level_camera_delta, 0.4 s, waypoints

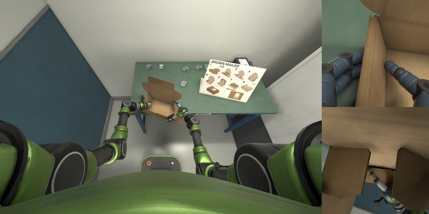R 77 878 433, -76 52 39, -31 23 -92, 126, tips 0 -89 135, 12 91 135, -12 89 136. L -118 886 533, 31 64 71, 94 -7 -34, 29, tips 0 22 145, 12 -23 147, -12 -24 147. Base. Head 0 62. Camera 913, 0 88 47, 100 0 0

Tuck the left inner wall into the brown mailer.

R499500500501499499499t500502501i500497502m500500500 L501505499502501498498t500500500i500502500m500503499 B500500500
